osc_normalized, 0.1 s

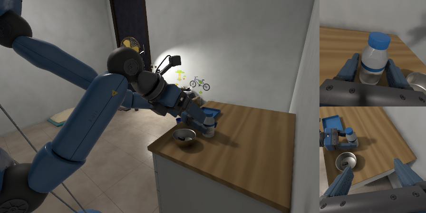R 609 0 191, 65 27 -71, 51 -85 15, 94. L 749 166 41, 54 -80 -25, -83 -56 0, 62. Camera 501 -415 386, 7 93 -36, 99 -11 -8

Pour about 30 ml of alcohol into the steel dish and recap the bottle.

[0.000, 0.000, 0.000, 0.000, 0.000, 0.000, -1.00, 0.004, -0.005, 0.000, 0.000, 0.000, 0.000, -0.32]
